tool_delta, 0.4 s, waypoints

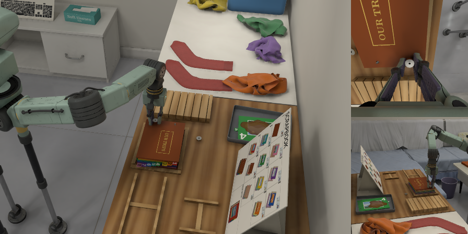R -66 1119 1205, 0 100 0, -98 0 18, 19. Base. Camera 1191, 1 68 74, 100 -1 0

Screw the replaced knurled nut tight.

R500500498500500498510 B500500500
